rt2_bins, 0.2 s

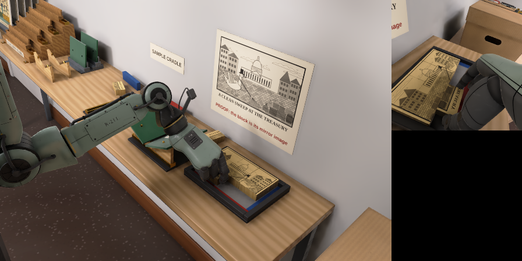R 370 -373 34, 30 -16 -94, -48 -88 0, 37, tips 19 18 149, 19 94 150, 8 54 76, -13 52 67. Base. Camera -346 -540 646, 80 25 -55, 32 -95 5

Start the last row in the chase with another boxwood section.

0 128 128 127 128 128 128 172 128 121 129 127 135 129 128 128 128 128 128 128 128 128 128
